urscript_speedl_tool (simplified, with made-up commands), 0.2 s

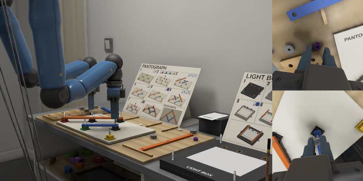R -93 333 1375, 0 100 0, -6 0 -100, 17. L -239 363 1706, 0 100 0, 18 0 -98, 28. Base. Camera 1248, 0 16 99, 100 1 0

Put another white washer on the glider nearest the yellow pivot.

right: speedl(in_tool([0.000, -0.001, 0.020, 0.00, 0.00, 0.00]), a=5)
right: rq_move(254)
left: speedl(in_tool([0.000, 0.000, 0.000, 0.00, 0.00, 0.00]), a=5)
left: rq_move(178)
set_base([0.000, 0.000, 0.00])
